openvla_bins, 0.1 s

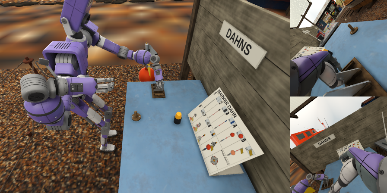R -194 -73 599, 24 -27 93, 96 18 -20, 96, tips 15 -12 123, 21 106 124, 4 106 125, -13 107 122. L 124 -89 1189, 30 72 63, -1 -65 76, 22, tips 15 -28 124, 24 -66 125, 6 -65 125, -10 -40 66. Base. Camera 1658, -2 -71 -71

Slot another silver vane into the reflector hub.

128 128 128 128 128 128 255 128 128 128 128 128 128 128 128 128 128 128 128 128 128 128 128 128 128 38 128 128 128 128 128 128 128 128 128 128 128 128 128 128 128
